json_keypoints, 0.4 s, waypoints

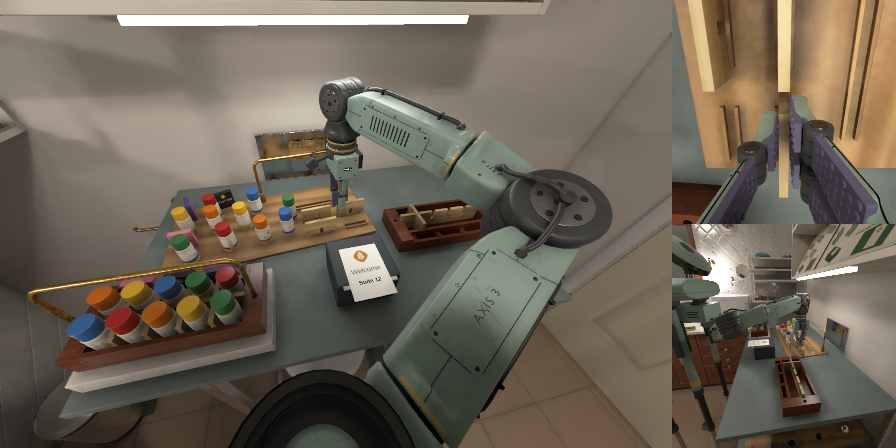R 708 -87 56, 1 0 -100, 99 17 1, 7. Base. Head -8 43. Camera 238 -11 420, 72 -10 -68, -13 -99 0
{"arm": {"points": [707.3, -87.5, 175.7, 694.6, -89.6, 55.6, 721.3, -85.0, 55.7]}, "base": [0.0, 0.0, 0.000], "head": [-0.134, 0.752]}

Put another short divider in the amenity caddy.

{"arm": {"points": [702.9, -96.7, 203.3, 693.4, -98.2, 83.3, 713.4, -94.6, 83.4]}, "base": [0.0, -0.1, 0.000]}
